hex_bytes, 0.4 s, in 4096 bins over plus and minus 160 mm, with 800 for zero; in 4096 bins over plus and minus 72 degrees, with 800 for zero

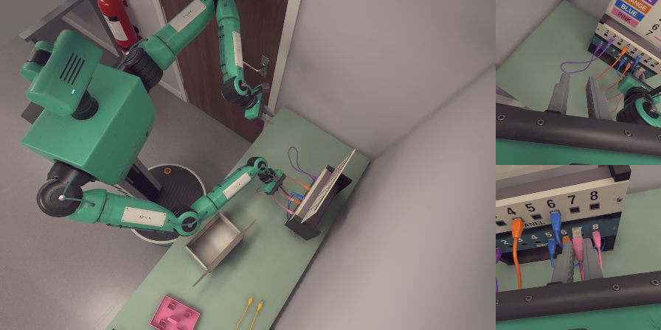R 225 1219 319, 68 55 -49, -58 0 -81, 12. L 131 971 572, 70 71 -12, -17 0 -99, 23. Base. Camera 1396, 4 93 36, 100 -4 0

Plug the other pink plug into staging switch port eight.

8217FA85A800800800FFF7F87F97FC800800800CB5800800800
